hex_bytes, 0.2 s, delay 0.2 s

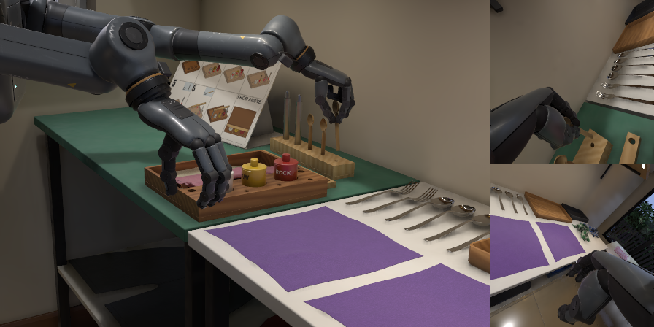R -69 308 894, 0 100 -1, 88 -1 -48, 55, tips 16 11 124, 27 82 125, 6 83 125, -16 83 121. L 210 322 1452, 15 99 2, -99 15 1, 0, tips 17 -38 123, 24 -51 123, 6 -54 124, -14 -43 57. Base. Camera 1264, 0 29 96, 100 -2 0

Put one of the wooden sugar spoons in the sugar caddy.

8008008008008008006B380080080080080080080080080080080080091C89674378C7937DCFF3800800800800800800800800800800800800800800800
